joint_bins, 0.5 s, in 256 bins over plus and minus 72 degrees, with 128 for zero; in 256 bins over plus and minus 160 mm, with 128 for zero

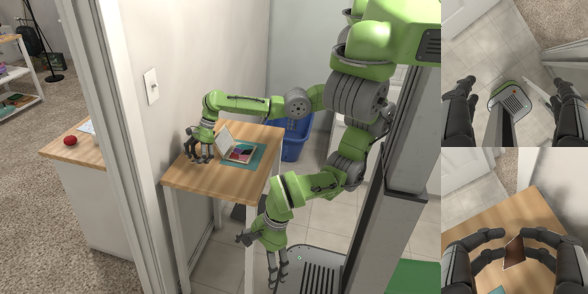R joints -17 4 58 36 47 -94 72, 600 45 891, 22 40 -89, 88 -47 1, 20, tips 18 -20 129, 18 16 128, -18 23 130, -18 -22 130. L joints 64 -50 66 102 134 143 -153, 237 422 926, 20 3 -98, 79 -60 14, 126, tips 18 74 147, 18 -74 147, -18 -74 147, -18 74 147. Torso joints 738. Base. Camera 130 934 1644, 31 -76 -57, -94 -35 -3

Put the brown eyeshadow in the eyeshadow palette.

134 132 131 121 157 93 88 41 128 128 128 128 128 128 128 128 128 128 128 128 128 128 128 128 128 128 128 255 128 128 128 128 128 128 128 128 128 128 128 128 128 128 128 128
